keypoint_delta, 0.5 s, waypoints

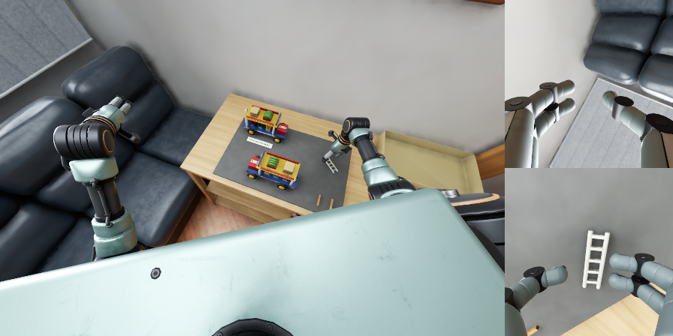R 400 739 442, 0 100 0, 86 0 51, 41, tips 0 -30 129, 12 29 131, -12 28 131. L -417 380 399, -35 43 83, -73 44 -53, 31, tips 0 24 145, 12 -24 147, -12 -23 146. Base. Camera 1563, 0 89 46, 100 0 0

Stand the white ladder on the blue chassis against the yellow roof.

R514523500491500508508500494t500499500i500501500m500501500 L500500500503498502496502498t500500500i500500501m500500500 B500500500
